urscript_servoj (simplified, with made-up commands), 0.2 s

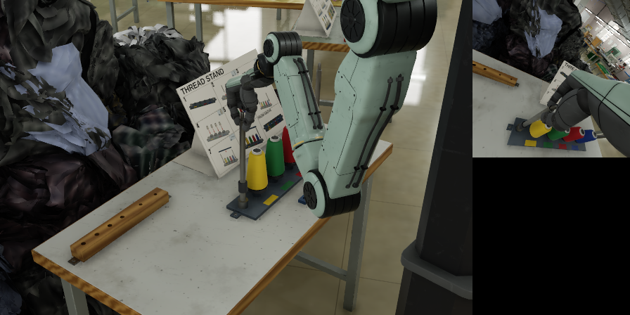R joints 27 11 125 11 -99 -13, 546 -171 1039, 1 0 -100, 99 -16 1, 8, tips 24 36 149, 21 72 150, 8 54 84, -14 50 75. Torso joints 728. Camera -336 761 1695, 60 -62 -51, -72 -69 -1
servoj([0.4663, 0.1883, 2.1783, 0.1885, -1.7311, -0.2195])
rq_move(238)
set_thumb([0.024, 0.036, 0.149])
set_index([0.021, 0.072, 0.150])
set_middle([0.008, 0.054, 0.084])
set_ring([-0.014, 0.050, 0.075])
set_torso([0.728])

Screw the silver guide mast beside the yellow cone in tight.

rq_move(243)
set_thumb([0.011, 0.039, 0.149])
set_index([0.032, 0.070, 0.150])
set_middle([0.008, 0.054, 0.083])
set_ring([-0.014, 0.050, 0.074])
